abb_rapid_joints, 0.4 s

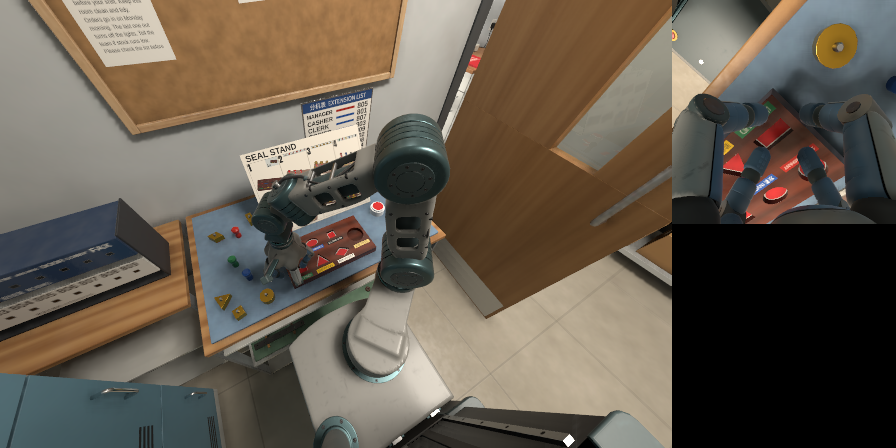R joints 50 -104 5 126 0 48 51, 342 115 75, 1 0 -100, 100 5 1, 50, tips 0 -34 157, 34 0 157, 0 34 157, -34 0 157. Torso joints 529. Base. Head -26 52. Camera 7 129 694, 55 -27 -79, -44 -90 0
MoveAbsJ [49.8,-104.4,5.0,126.4,0.5,48.3,51.4], vmax, fine, tool0;
g_MoveTo 49.5;
Set_thumb [0.0,-34.5,157.0];
Set_index [34.1,0.0,157.4];
Set_middle [0.0,34.0,157.3];
Set_ring [-34.2,0.0,157.4];
Set_torso [529.1];
Set_base [0.0,0.0,0.0];
Set_head [-26.0,52.2];

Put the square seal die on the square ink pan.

MoveAbsJ [37.4,-104.4,11.8,116.7,0.1,51.5,58.0], vmax, fine, tool0;
g_MoveTo 50.4;
Set_thumb [0.0,-34.8,157.0];
Set_index [34.4,0.0,157.6];
Set_middle [0.0,34.5,157.5];
Set_ring [-34.2,0.0,157.5];
